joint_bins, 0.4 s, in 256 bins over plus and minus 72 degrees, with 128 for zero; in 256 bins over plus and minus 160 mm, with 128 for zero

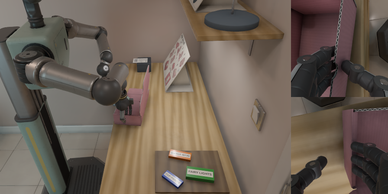R joints 86 34 -105 122 -68 -13 97, 403 -89 87, 4 15 -99, 20 97 15, 39, tips 0 -30 145, 23 27 146, 0 27 146, -23 28 147. L joints 54 54 -94 134 -37 -44 123, 363 65 51, 33 -43 -84, -89 16 -43, 0, tips 0 11 139, 23 -5 148, 0 -3 147, -23 -1 146. Torso joints 773. Base. Camera 471 -1100 903, 4 82 -57, 100 -7 -4

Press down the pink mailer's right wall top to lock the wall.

128 128 128 128 128 128 128 113 128 128 128 128 131 128 128 131 128 128 126 127 129 128 128 130 126 127 131 2 128 131 128 128 125 128 128 125 128 128 125 128 128 128 128 128
